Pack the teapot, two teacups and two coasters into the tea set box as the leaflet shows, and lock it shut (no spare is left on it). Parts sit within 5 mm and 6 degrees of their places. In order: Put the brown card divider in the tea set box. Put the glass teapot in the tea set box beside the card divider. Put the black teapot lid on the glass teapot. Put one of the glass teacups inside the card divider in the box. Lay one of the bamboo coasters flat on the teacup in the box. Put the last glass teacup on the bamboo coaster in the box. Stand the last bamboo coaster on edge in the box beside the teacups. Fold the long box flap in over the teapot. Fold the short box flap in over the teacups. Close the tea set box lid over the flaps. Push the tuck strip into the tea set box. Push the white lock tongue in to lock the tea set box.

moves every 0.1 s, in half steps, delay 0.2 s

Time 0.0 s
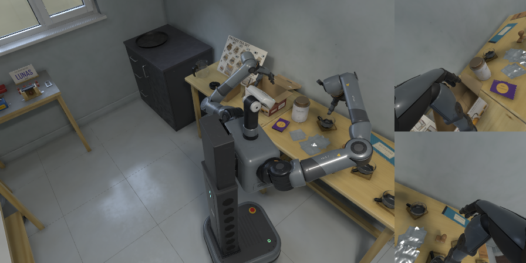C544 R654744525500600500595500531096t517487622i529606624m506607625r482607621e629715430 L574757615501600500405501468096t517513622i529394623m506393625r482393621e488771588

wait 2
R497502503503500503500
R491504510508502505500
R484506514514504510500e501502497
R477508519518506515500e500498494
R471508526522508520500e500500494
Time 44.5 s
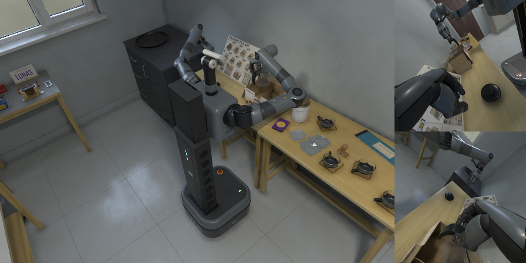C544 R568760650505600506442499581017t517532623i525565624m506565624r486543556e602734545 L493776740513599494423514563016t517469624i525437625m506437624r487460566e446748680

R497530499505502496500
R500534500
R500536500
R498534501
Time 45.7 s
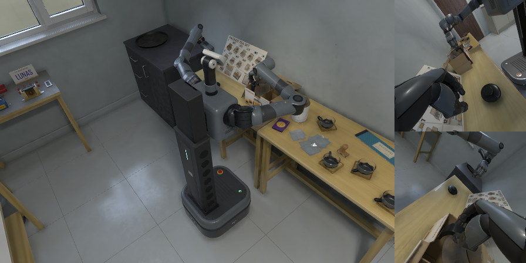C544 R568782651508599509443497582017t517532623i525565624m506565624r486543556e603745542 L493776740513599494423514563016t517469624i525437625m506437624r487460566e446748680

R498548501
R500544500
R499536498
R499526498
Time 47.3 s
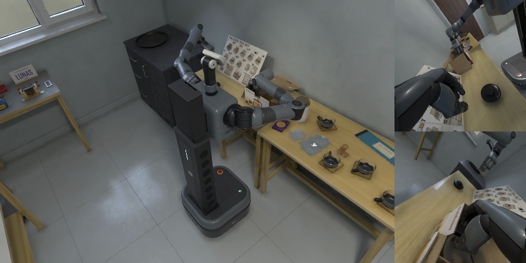C544 R568799650508599509443497582035t517521623i526573625m506573624r487542560e603753541 L493776740513599494423514563016t517469624i525437625m506437624r487460566e446748680

Rr500499504
R500490500r500499502
R500476500
R500456500r500500501
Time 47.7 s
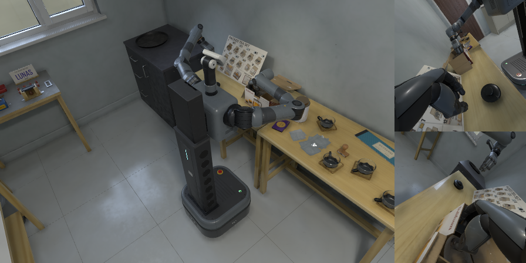C544 R567799650508599509443497582036t517521624i526573625m506573625r487541565e603753541 L493776740513599494423514563016t517469624i525437625m506437624r487460566e446748680

R500438500
R500434500
R499446498
R501468497
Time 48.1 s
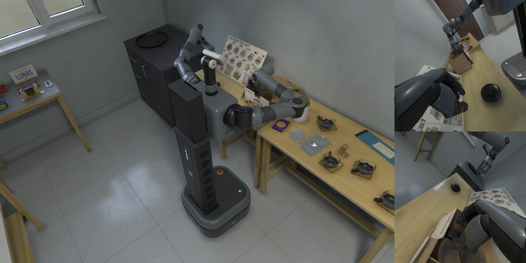C544 R567791650508599509443497582036t517521624i526573625m506573625r487540566e603749542 L493776740513599494423514563016t517469624i525437625m506437624r487460566e446748680

R502486499
hold
R500500500
hold
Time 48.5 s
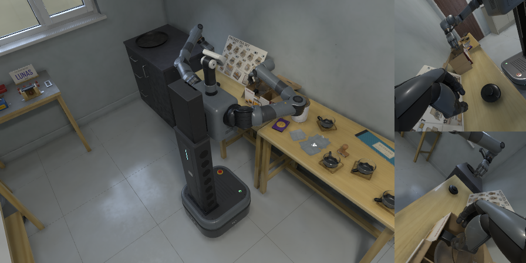C544 R568783650508599509443497582036t517521624i526573625m506573625r487540567e603746542 L493776740513599494423514563016t517469624i525437625m506437624r487460566e446748680

L500504496500498500500t500505499i500495500m500495500
R500500500 L501510491501492502500t500511499i501490500m500489500
L503522480501484504500t500516499i501485500m500484500e446496480
Re500492500 L507538467501474504500t500515500i501486500m500485500e422494467
L511550455502466506500e413508455
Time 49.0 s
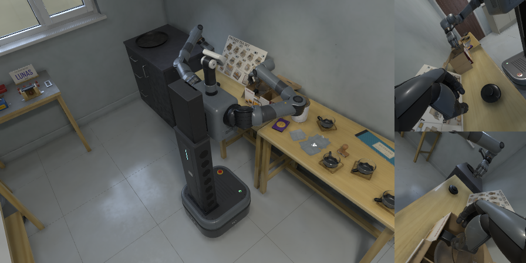C544 R568783650508599509443497582036t517521624i526573625m506573625r487540567e603746542 L493777739512599494422513561024t517473623i525432625m506433624r487460566e443748679

L513556448502462506500e418528451
L514558446502458506500i500498500e424526449
L514562446501454508500t500501500e432522448
L513564442499454509500e437520446
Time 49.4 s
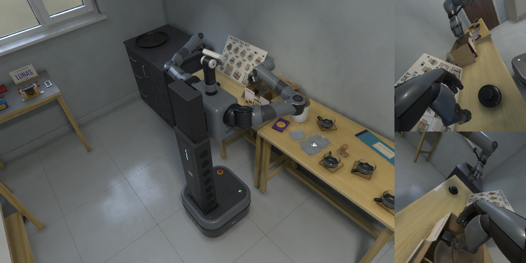C544 R567783650508599509443497582036t517521624i526573625m506573625r487540567e603745542 L495787731508600498409508541052t517487623i527419625m506418624r487460566e426750670

L512558446500458506500e452510456
L511550455500464506500e463504465
L509536467500476504500e476504475
L506522481499486503500e490500489
